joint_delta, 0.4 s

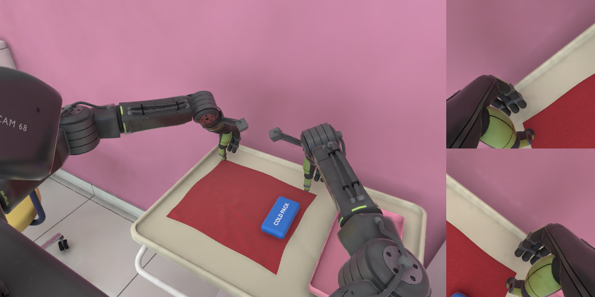R joints 80 20 -73 61 52 -67 40, 687 -126 821, 0 0 -100, 100 4 0, 34, tips 15 22 125, 21 71 126, 4 72 125, -13 72 122, -27 74 109. L joints 86 21 -87 60 61 -61 45, 690 129 813, -1 0 -100, -100 1 1, 33, tips 15 -23 124, 21 -71 125, 4 -71 125, -12 -72 122, -27 -74 109. Torso joints 279. Base. Camera 23 -250 1381, 70 42 -58, 52 -85 1

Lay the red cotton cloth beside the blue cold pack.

R493491496488480499532501t500499500i500500500m500500500r500500500l500500500 L489502498504488510510500t500500500i500500500m500500499r500500500l500500500 B500500500
